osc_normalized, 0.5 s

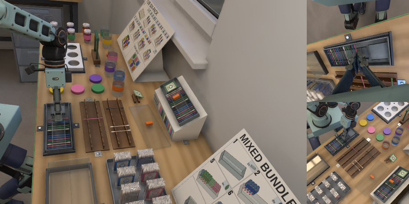R 268 85 30, 9 -32 -94, -26 91 -34, 0. Camera 480 -592 701, 13 77 -63, 98 -2 18

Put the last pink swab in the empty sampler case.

[0.222, 0.056, 0.193, -0.002, 0.004, 0.000, 0.84]
